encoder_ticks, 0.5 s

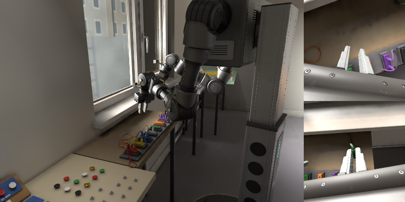R joints 19 -4 -23 106 4 -90 -8, 584 -79 955, 56 17 -81, 42 -90 10, 8. L joints 11 -1 -23 103 18 -95 -9, 510 125 846, 30 -9 -95, -26 -97 1, 22. Torso joints 832. Base. Camera -298 973 1235, 63 -73 -27, -76 -65 -2
2265,2004,1791,3258,2099,1025,1962,8,2175,2039,1782,3214,2255,962,1946,22,832,0,0,2048

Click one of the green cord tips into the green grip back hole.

2273,2028,1706,3384,2120,1061,2054,0,2175,2039,1782,3215,2255,962,1946,22,832,0,0,2048
